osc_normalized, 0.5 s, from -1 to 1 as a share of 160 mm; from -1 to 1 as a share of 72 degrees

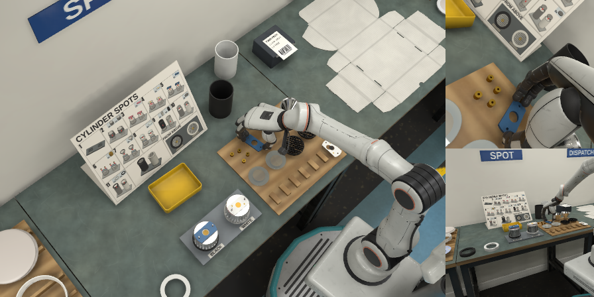R 609 -48 22, 2 0 -100, 98 20 2, 59, tips 21 23 176, 33 103 177, 9 104 178, -14 58 84, -30 58 76. Base. Camera 214 678 1566, 26 -36 -89, -76 -65 4

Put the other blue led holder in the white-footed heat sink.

[0.002, 0.010, 0.000, 0.000, 0.004, -0.151, 0.36, 0.006, 0.009, -0.001, 0.000, 0.000, 0.000, 0.000, 0.000, 0.000, -0.006, 0.011, -0.003, 0.000, 0.000, 0.000, 0.000, 0.000, 0.000]
